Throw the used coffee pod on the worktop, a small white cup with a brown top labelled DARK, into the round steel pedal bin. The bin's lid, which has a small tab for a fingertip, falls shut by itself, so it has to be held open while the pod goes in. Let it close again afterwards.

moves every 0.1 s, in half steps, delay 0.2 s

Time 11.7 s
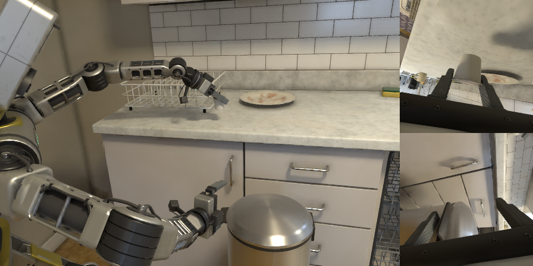C521 R510635455550517585508401515110e469582352 L519581542574563523471500596048e406549524

R511446498503500514500e494468483 L513500434500512494500
R518424498504500523500e492454477 L513500411498518493500
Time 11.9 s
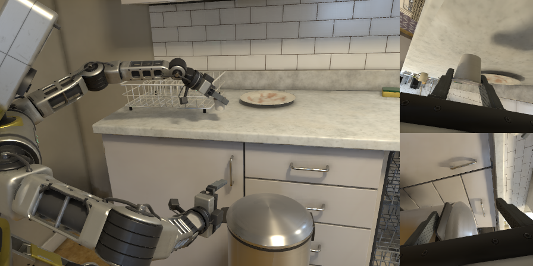C521 R511633455550518585511402515110e469582351 L519582540575563521472501596048e406548525

R529408496506502530500 L515502396497520490500e501484486
R537404493507500533500 L514506392497522490500e505484481
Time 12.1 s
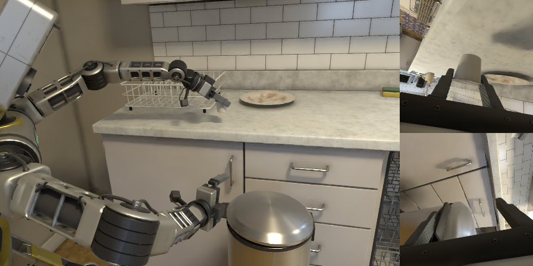C521 R512627454549520585517402514110e468579350 L521581532578561517477501597048e406547524

R546402492507500533500 L515514390499524491500e510494480
R554408489506500534500 L517526395499524491500
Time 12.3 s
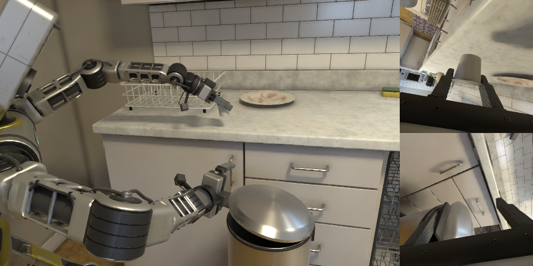C521 R516614454545525586531406511110e466571346 L523582518582557509487503599048e406545521

R562412490506500534500 L520542398498524489500
R572418487507500533500 L520554405497522490500
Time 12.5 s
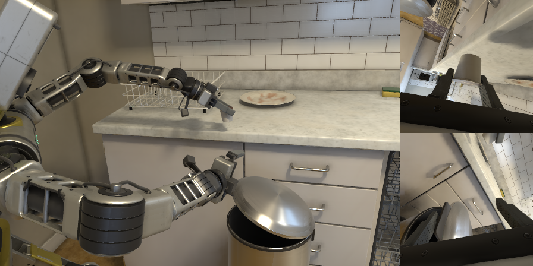C521 R520607453543528586540409509110e465569345 L524584509583555503494504600048e407545520

R578426487507500533500 L519566413499520491500
R580434486507500533500 L518572421498520493500
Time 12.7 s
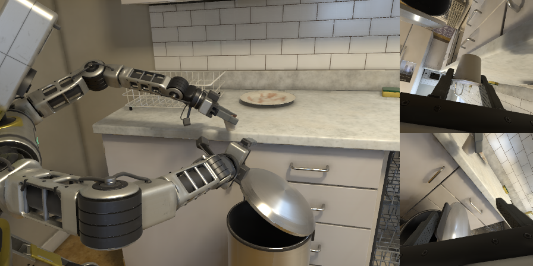C521 R527598452539531587552415507110e465566345 L526589498585552496503504600048e409547518

R583442485507500533500 L517576423498520493500e530564479
R581452484506502530500 L516576425498520493500e523580485
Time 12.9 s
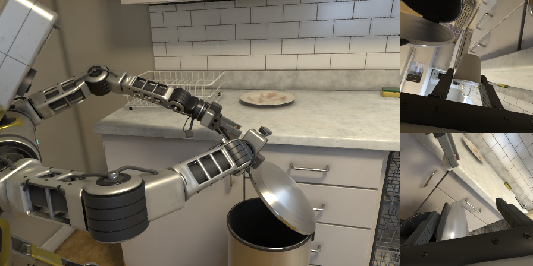C521 R536590450535534588562422506110e467565348 L528596489586549489510504599048e412550515

R567466487505502521500 L514574424499518491500e527580474
R546478492503502514500 L515572422499518491500e522570459
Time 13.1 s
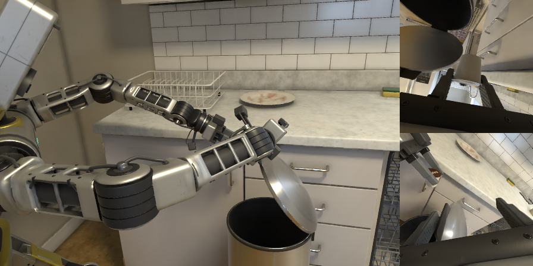C521 R544584448530536588571430504110e470564354 L530604481586547482517505598048e415557512

R526490495 L513568417499516491500
L513564417500512489500
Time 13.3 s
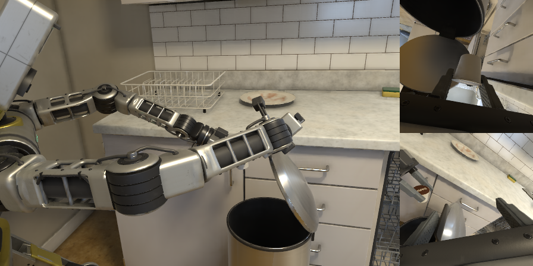C521 R551581447528536589576435503110e472563361 L531612473586544476524504597048e418565510

R501502498500500500500 L515558418502506490500
L514554424503502493500
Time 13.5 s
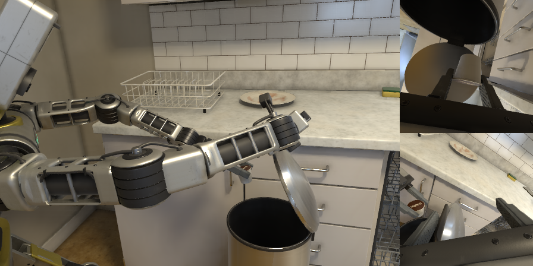C521 R553580447527537589577437502110e474563364 L533619464586542471530504595048e420573505

L508542441502502494500
L503528460501500496500
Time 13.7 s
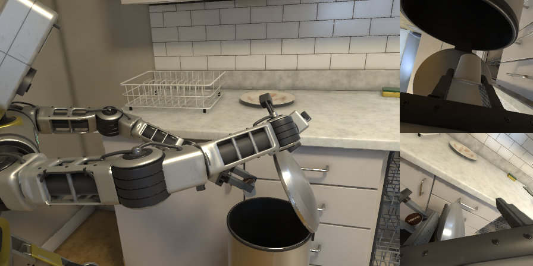C521 R552580447527537589578437502110e474563364 L534625455587539470532502595048e422581498

L501512481
hold
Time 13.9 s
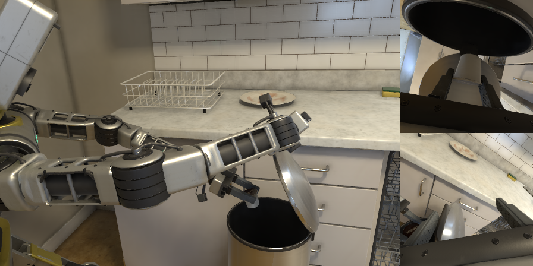C521 R552580447527537589577437502110e474563364 L535630449588537470532500595048e422588488

hold
hold
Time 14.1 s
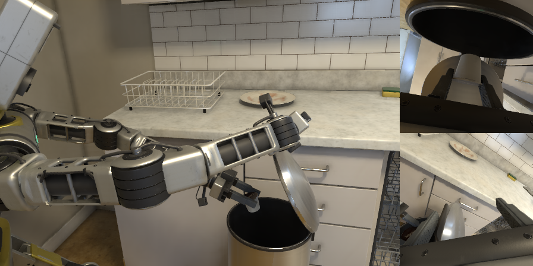C521 R552580447527537589577437502110e474563364 L535631448588537470532500595048e422589487

L500500500500500500529
hold
hold
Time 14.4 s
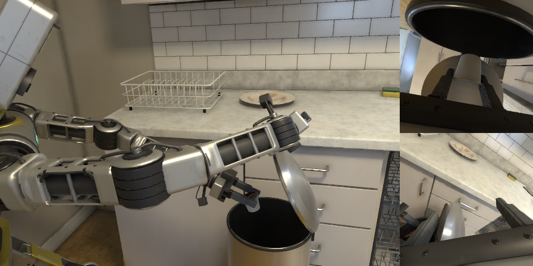C521 R552580447527537589577437502110e474563364 L535630448588537470532500595048e422589487

hold
L499498502500500500505
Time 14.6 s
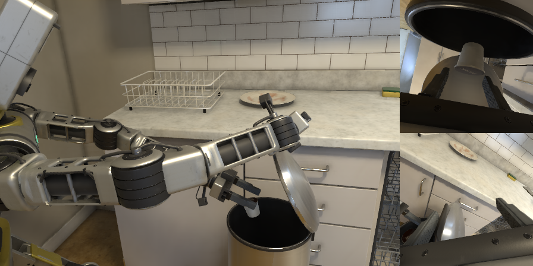C521 R552580447527537589577437502110e474563364 L535630448588537470532500595078e422589487

L499492514
L498482533499500502506
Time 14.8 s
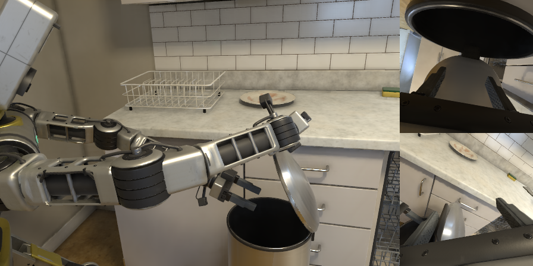C521 R552580447527537589577437502110e474563364 L535630448588537470532500595077e422589487

L493464557498500506500
R499500502 L490450571499498508505
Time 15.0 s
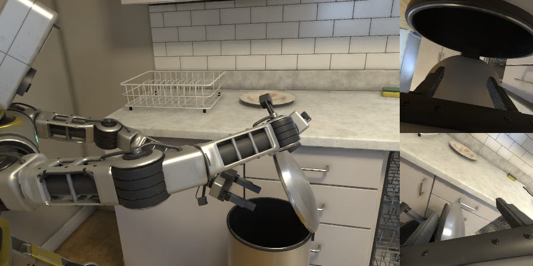C521 R552580447527537589577437502110e474563364 L535630449588537470532500595082e422589489

R488504504500500496500 L487442583498494510500
R472512506498500489500 L486436587498490510506
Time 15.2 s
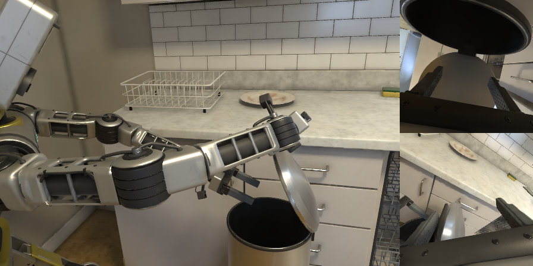C521 R552580447527537589577437502110e474563364 L534626454587538470532501595088e422584495

R451524509496500481500 L486430587501486509500
R433536513494500476500 L484428580501484509505
